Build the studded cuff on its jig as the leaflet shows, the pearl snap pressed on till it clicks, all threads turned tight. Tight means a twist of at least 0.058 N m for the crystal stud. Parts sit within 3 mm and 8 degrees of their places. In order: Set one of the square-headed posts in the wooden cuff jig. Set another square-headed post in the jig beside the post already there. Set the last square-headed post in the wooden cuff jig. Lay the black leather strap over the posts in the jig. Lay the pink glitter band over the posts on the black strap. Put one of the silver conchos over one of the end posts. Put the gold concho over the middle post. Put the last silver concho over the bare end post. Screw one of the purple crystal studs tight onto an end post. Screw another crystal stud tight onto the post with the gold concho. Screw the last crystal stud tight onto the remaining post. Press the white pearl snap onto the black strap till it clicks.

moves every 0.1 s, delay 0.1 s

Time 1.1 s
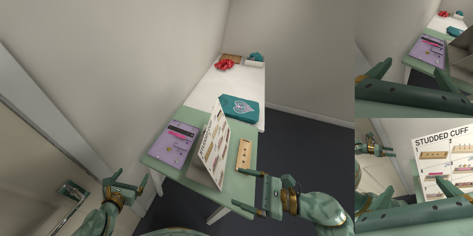C544 R555624288422542546550497587110e585604191 L453641307517546587598503480110e399600205 E502544

hold
L500499500501500501500
L501496501503502503500
L503491503506505507500e504501495
L505485504511509513500e509501491
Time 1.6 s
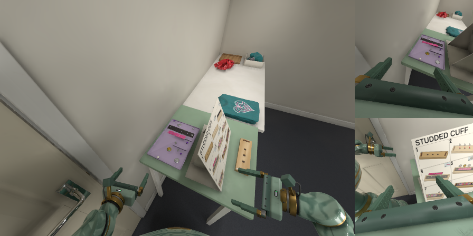C544 R555625288422542546550497587110e585604191 L454640308517544588597507478110e399600205 E502544

L507480504515512519500e513501487
L509477502519514525500e516501484
L511476499522517532500e520501481
L512478495523518538500e523500478
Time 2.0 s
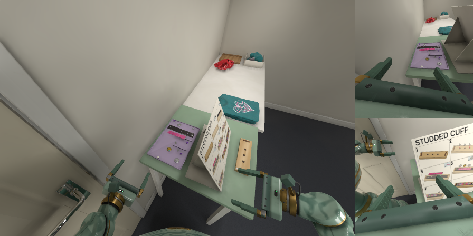C544 R555625288422542546550497587110e585604191 L457631309524527593584543466110e404600200 E502544

L514483490524519544500e526498476
L516491484523521550500e530496475
L516502478521523555500e533493474
L514514472519524557500e534492474
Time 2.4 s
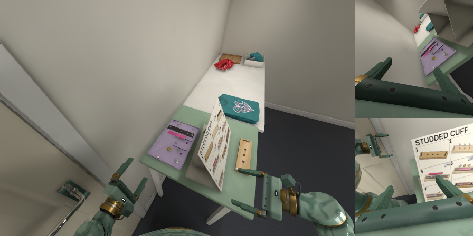C544 R555625288422542546550497587110e585604191 L463625304539515591524594474110e414599190 E502544

L511529465516527560500e533490475
L506541458511530560500e532487477
L498551449505533558500e531484479
L489557439500535555500e531483481
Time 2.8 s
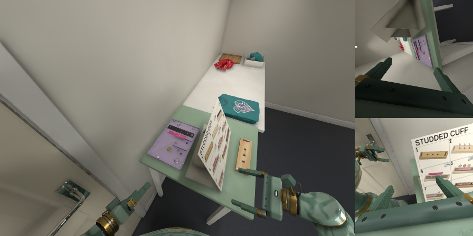C544 R555624288422542546550497587110e585604191 L466639287553538576436577506110e428594179 E502544

L481557432494537549500e531483483
L475552426489537544500e530483486
L471543423485536536500e527483488
L470533424483533529500e524485491
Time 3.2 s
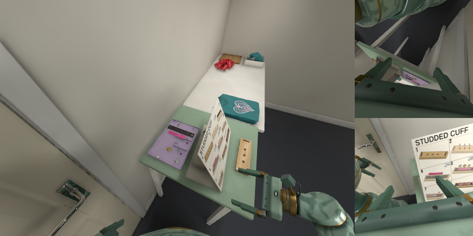C544 R555624288422542546550497587110e585604191 L457662257545578543415523547110e441586171 E502544

L471523428482530523500e521486493
L475514436483525517500e518488495
L480506450485519511500e514492497
L486502464488513507500e510495499
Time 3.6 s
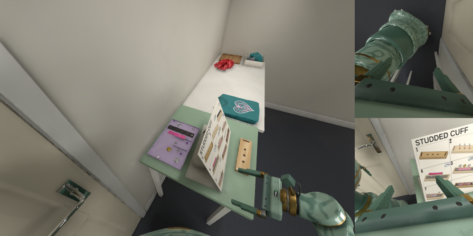C544 R555625288422542546550497587110e585604192 L445671227528596506436514576110e449580167 E502544

L492500480493507504500e506497500
L497500494
hold
L500500501500500500500
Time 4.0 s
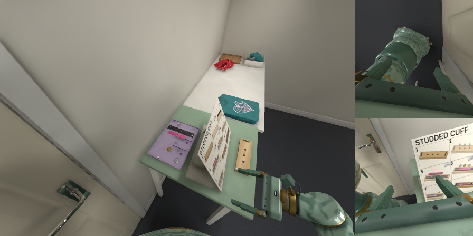C544 R555625288422542546550497587110e585604192 L441672220523597495443517580110e452578166 E502544

hold
E502500
E517500
E544500
E578500
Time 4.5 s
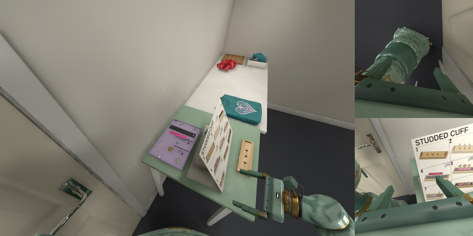C544 R557625286424542549553497585110e583604188 L441672222523597495446517582110e450578168 E504544

E608501
E630501
E639501
E633501
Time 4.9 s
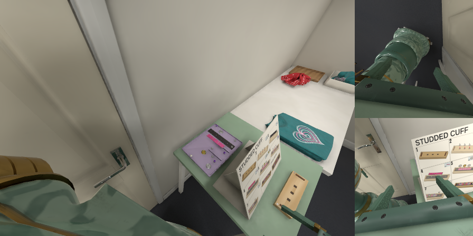C544 R577625255454542578585497553110e557604155 L445672248518597485488517598110e429578196 E530545

E614501
E584500
hold
hold
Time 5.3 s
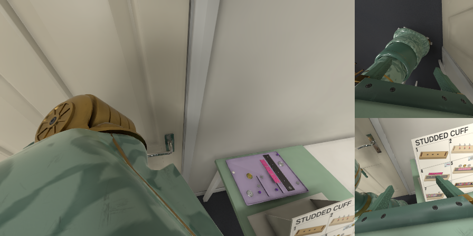C544 R581625216494542590600497508110e518604137 L460671271509597479534517592110e422578232 E557545

hold
hold
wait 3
B500500499
B500500495
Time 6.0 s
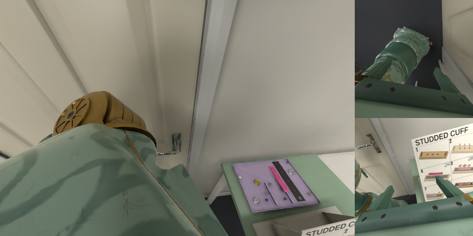C544 R580625212498542591600497504110e514604136 L462671272508597478538517591110e422578235 E560545

B500499487
B501498478
B501498470
B501498462
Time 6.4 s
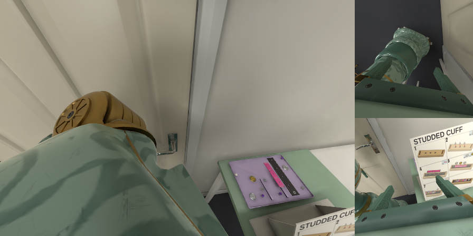C544 R580625212498542591600497504110e515604136 L462672272508597478538517591110e422578235 E560545

B502498455
L500500500 B502497448
B502496441
B502496435
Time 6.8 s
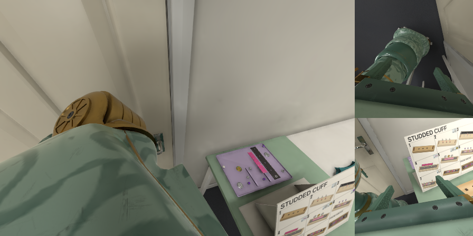C544 R580625212498542591600497504110e515604136 L462672272508597478538517591110e422578234 E560545

B502496430
B503495426
B503495422
B503495420
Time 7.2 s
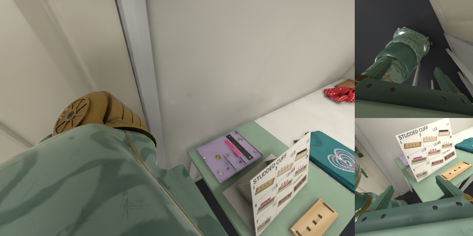C544 R580625212498542591600497504110e516604136 L462672272508597478538517591110e422578233 E560545

B503495419
B502495418
B502495418
B503495419
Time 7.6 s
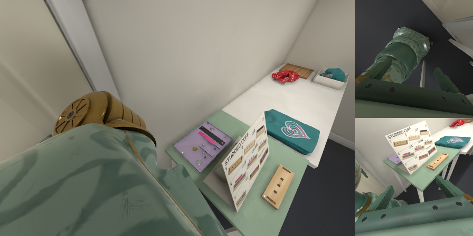C544 R580625212498542591600497504110e516604137 L462672272508597478538517591110e422578233 E560545

B503495421
B503495422
B502495426
B502496431
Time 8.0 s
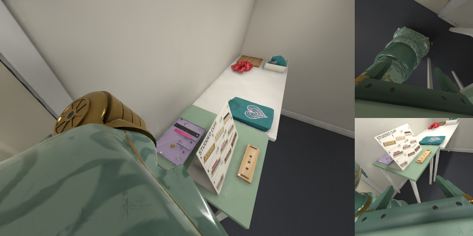C544 R580625212498542591600497504110e516604136 L462672272508597478538517591110e422578233 E560545

B502496435
B502496442
B502497448
B502497455
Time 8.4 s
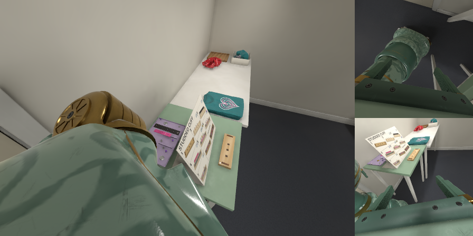C544 R580625212498542591600497504110e515604136 L462672272508597478538517591110e422578234 E560545

B501497462
B501498471
B501499479
B500500487
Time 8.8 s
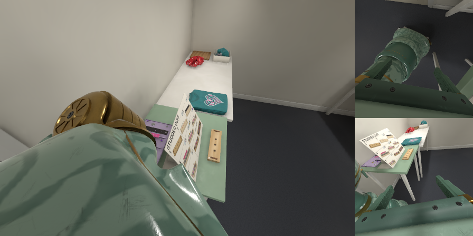C544 R580625213498542591600497504110e514604136 L462672272508597478538517591110e422578235 E560545

hold
hold
hold
hold
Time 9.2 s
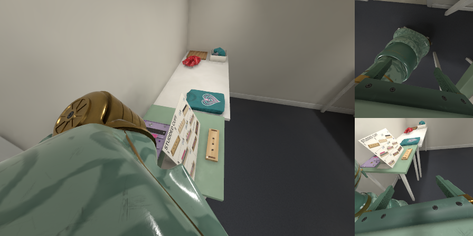C544 R580625212498542591600497504110e514604136 L462672272508597478538517591110e423578235 E560545

L499500504501501500500
L496499519503505501500e500508507
L491497545507511504500e500518517
L487491573512517507500e501528529
